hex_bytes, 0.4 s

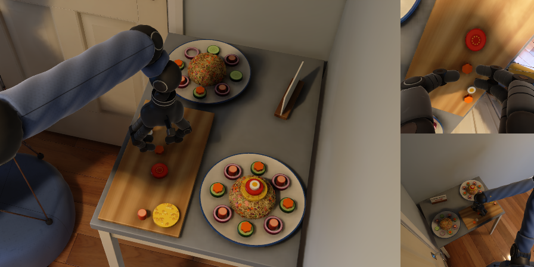R -92 1134 808, -10 100 -2, -96 -10 -27, 29, tips 0 -26 158, 15 25 161, -15 25 160. Base. Camera 1181, 1 80 60, 100 -2 0

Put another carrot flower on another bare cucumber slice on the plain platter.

7FE7E596380580C78DCF6800800800800800800800800800800800800
